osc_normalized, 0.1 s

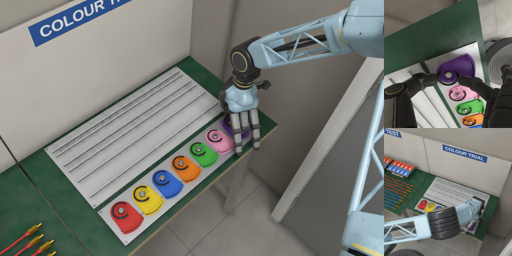R 645 -382 21, 1 4 -100, -96 27 1, 41, tips 0 -33 158, 30 118 162, 0 31 160, -30 118 162. Camera 186 172 951, 44 -38 -81, -58 -81 6

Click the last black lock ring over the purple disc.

[-0.005, 0.003, -0.013, 0.000, 0.000, 0.000, 0.66, 0.000, 0.000, 0.000, 0.000, 0.000, 0.000, 0.000, 0.000, 0.000, 0.000, 0.000, 0.000]
